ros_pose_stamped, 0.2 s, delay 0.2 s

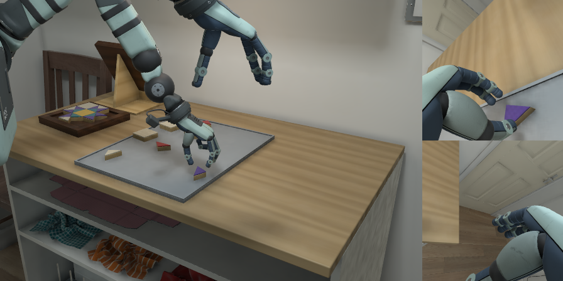R 480 -252 337, 0 0 -100, 100 0 0, 81, tips 13 -10 103, 18 89 104, 3 90 105, -11 90 102. L 522 69 50, 0 0 -100, -91 42 0, 31, tips 13 -17 105, 20 -61 105, 5 -61 105, -8 -34 56. Base. Camera 267 -853 499, 27 88 -38, 96 -29 0
right_pose: {position: {x: 0.4799, y: -0.2521, z: 0.3370}, orientation: {x: -0.707, y: -0.707, z: 0.000, w: 0.001}}
right_gripper: {position: 0.0806}
right_thumb: {thumb_x: 0.0125, thumb_y: -0.0103, thumb_z: 0.1033}
right_index: {index_x: 0.0177, index_y: 0.0890, index_z: 0.1043}
right_middle: {middle_x: 0.0033, middle_y: 0.0896, middle_z: 0.1053}
right_ring: {ring_x: -0.0106, ring_y: 0.0899, ring_z: 0.1022}
left_pose: {position: {x: 0.5219, y: 0.0692, z: 0.0503}, orientation: {x: 0.538, y: -0.843, z: -0.001, w: 0.002}}
left_gripper: {position: 0.0307}
left_thumb: {thumb_x: 0.0127, thumb_y: -0.0175, thumb_z: 0.1045}
left_index: {index_x: 0.0200, index_y: -0.0606, index_z: 0.1053}
left_middle: {middle_x: 0.0051, middle_y: -0.0608, middle_z: 0.1051}
left_ring: {ring_x: -0.0083, ring_y: -0.0337, ring_z: 0.0558}
base: {forward: 0.0000, left: 0.0000, turn_left: 0.000}

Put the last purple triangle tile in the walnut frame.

right_pose: {position: {x: 0.4801, y: -0.2523, z: 0.3368}, orientation: {x: -0.707, y: -0.707, z: 0.001, w: 0.001}}
left_pose: {position: {x: 0.5220, y: 0.0693, z: 0.0310}, orientation: {x: 0.536, y: -0.844, z: 0.000, w: 0.003}}
left_gripper: {position: 0.0271}
left_thumb: {thumb_x: 0.0127, thumb_y: -0.0205, thumb_z: 0.1045}
left_index: {index_x: 0.0200, index_y: -0.0586, index_z: 0.1053}
left_middle: {middle_x: 0.0051, middle_y: -0.0601, middle_z: 0.1050}
left_ring: {ring_x: -0.0083, ring_y: -0.0329, ring_z: 0.0556}
